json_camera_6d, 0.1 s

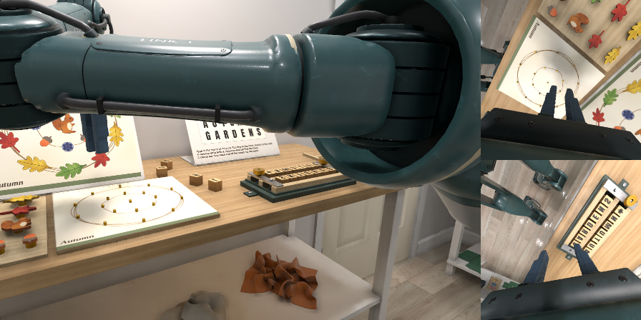R 242 -71 671, -2 97 24, -97 -8 22, 50. L -254 -26 552, 1 97 25, -82 -13 55, 18. Base. Camera 234, 2 -97 -25
{"right": {"position": [0.242, -0.071, 0.671], "rotation": [-0.237, 0.229, -0.944, -0.971, -0.080, 0.224], "gripper": 0.050}, "left": {"position": [-0.254, -0.026, 0.552], "rotation": [-0.566, 0.208, -0.798, -0.824, -0.135, 0.550], "gripper": 0.018}, "base": [0.000, 0.000, 0.000]}

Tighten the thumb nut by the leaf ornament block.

{"done": true}
